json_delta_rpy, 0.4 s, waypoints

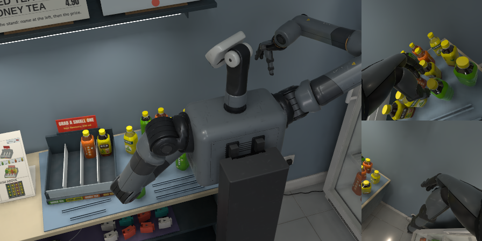R 441 -299 497, 0 0 -100, 100 -1 0, 96, tips 17 -13 122, 29 106 123, 6 107 125, -18 107 121. L 444 78 180, 0 0 -100, -100 -7 0, 40, tips 17 -19 123, 26 -75 124, 6 -75 124, -13 -40 66. Camera -858 415 1476, 73 -19 -66, -28 -96 -3

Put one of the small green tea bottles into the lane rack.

{"right": {"position": {"x": 0.1, "y": 0.5, "z": -0.5}, "thumb": {"thumb_x": 0.0, "thumb_y": 0.1, "thumb_z": 0.0}}, "left": {"position": {"x": -6.4, "y": -14.8, "z": -1.1}, "rotation": {"roll": -0.1, "pitch": 0.0, "yaw": -1.2}, "thumb": {"thumb_x": 0.1, "thumb_y": 0.2, "thumb_z": 0.0}, "index": {"index_x": 0.1, "index_y": -0.7, "index_z": 0.0}, "middle": {"middle_x": 0.0, "middle_y": -0.1, "middle_z": 0.0}, "ring": {"ring_x": 0.0, "ring_y": 0.0, "ring_z": 0.1}}}
